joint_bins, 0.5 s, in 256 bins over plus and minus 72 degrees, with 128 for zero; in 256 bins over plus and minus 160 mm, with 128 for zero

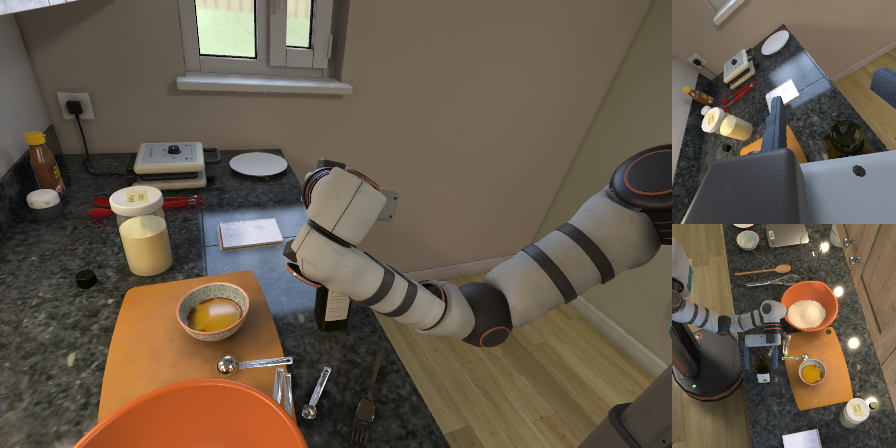R joints 38 1 85 -70 -100 70, 465 -386 276, 2 -93 -36, -98 5 -19, 96. Torso joints 870. Camera 552 118 532, -22 -82 -54, -98 19 11

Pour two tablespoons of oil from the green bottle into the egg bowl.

116 110 118 114 131 132 255 128
